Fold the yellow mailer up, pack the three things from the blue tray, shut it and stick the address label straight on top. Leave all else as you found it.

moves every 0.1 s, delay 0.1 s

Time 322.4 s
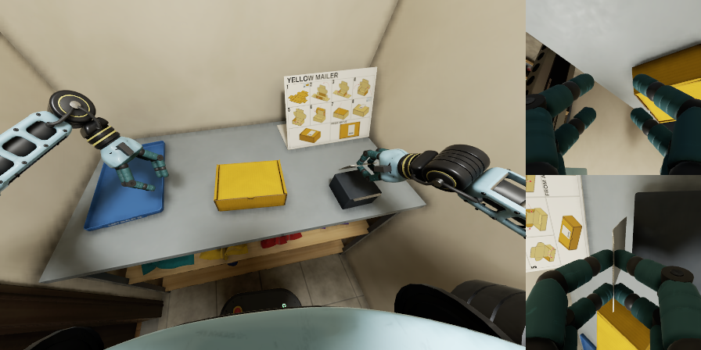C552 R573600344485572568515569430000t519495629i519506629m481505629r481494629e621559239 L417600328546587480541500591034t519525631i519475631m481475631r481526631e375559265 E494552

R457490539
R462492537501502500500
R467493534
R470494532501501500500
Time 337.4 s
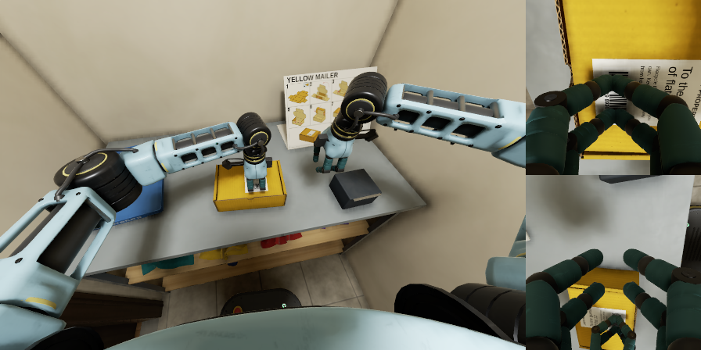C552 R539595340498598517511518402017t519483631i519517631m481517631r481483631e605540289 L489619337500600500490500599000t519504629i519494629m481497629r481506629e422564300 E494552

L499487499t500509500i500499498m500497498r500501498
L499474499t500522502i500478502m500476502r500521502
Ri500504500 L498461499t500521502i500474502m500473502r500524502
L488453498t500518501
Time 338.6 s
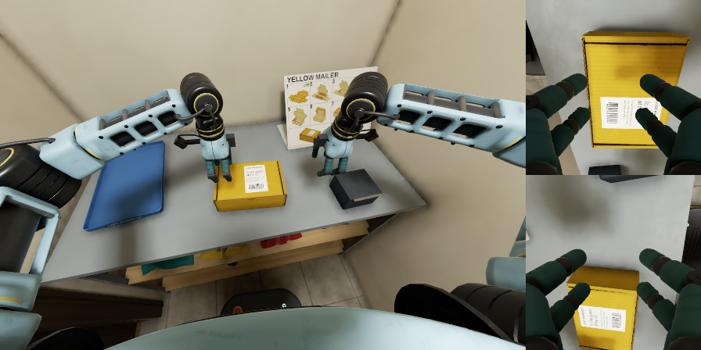C552 R539595339498598517511518402047t519468631i519531631m481531631r481469631e605540289 L463597335500600501490499599046t519531631i519469631m481469631r481530631e400555292 E494552

L426489493
L431490493
L440491493
L457493495
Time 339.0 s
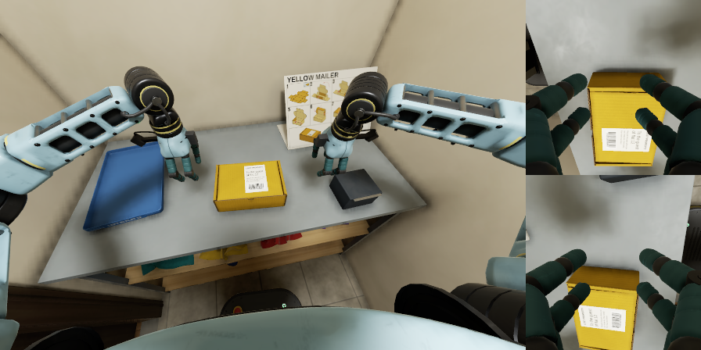C552 R539595339498598517511518402047t519468631i519531631m481531631r481469631e605540289 L438593333500600500490500599046t519531631i519469631m481469631r481530631e384553279 E494552

hold
hold
hold
hold
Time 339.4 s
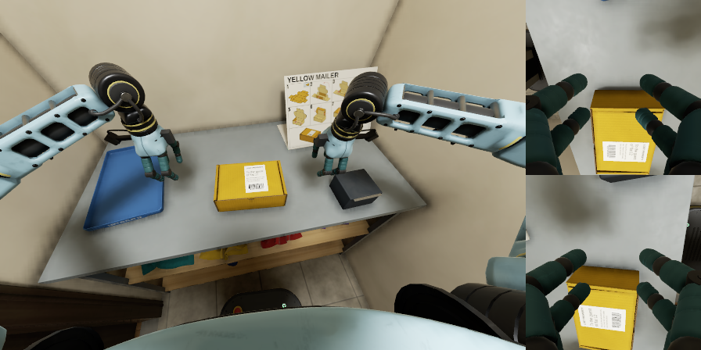C552 R539595339498598517511518402047t519468631i519531631m481531631r481469631e605540289 L430592333500600500490500599046t519531631i519469631m481469631r481530631e381553276 E494552

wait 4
R501499498
hold
hold
hold
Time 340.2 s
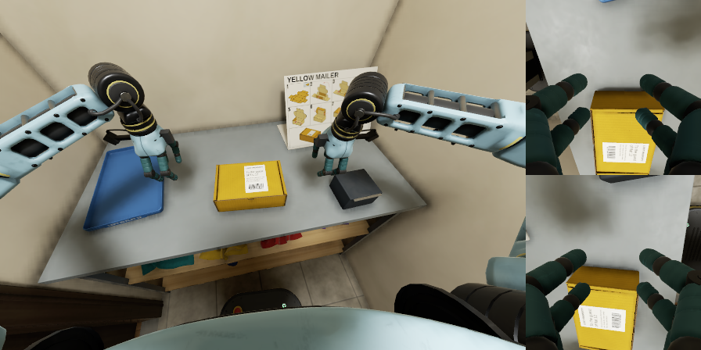C552 R539594339498598517511518402047t519468631i519531631m481531631r481469631e605540288 L430592333500600500490500599046t519531631i519469631m481469631r481530631e381553276 E494552

hold
hold
hold
hold
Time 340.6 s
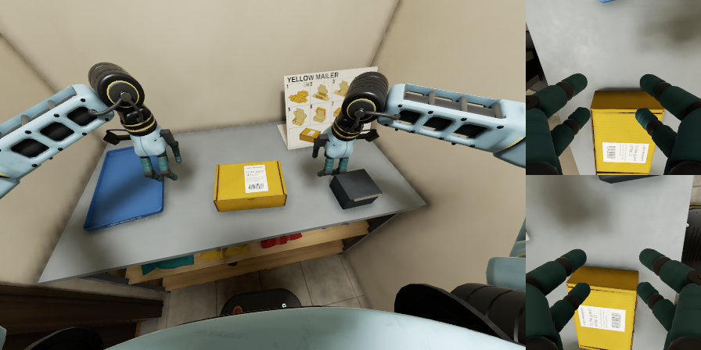C552 R540594339498598517511518402047t519468631i519531631m481531631r481469631e605540288 L430592333500600500490500599046t519531631i519469631m481469631r481530631e381553276 E494552

hold
hold
hold
hold
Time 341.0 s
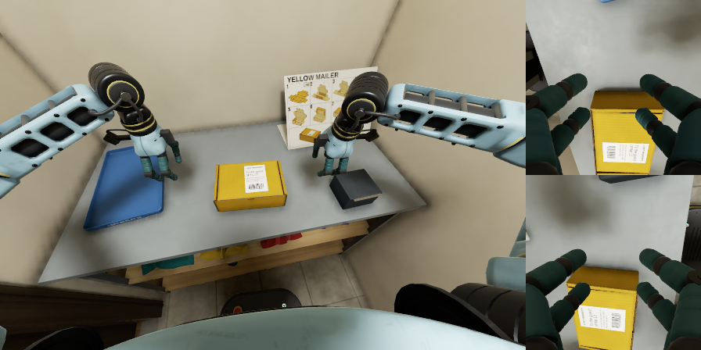C552 R540594339498598517511518402047t519468631i519531631m481531631r481469631e605540288 L430592333500600500490500599046t519531631i519469631m481469631r481530631e381553276 E494552

done
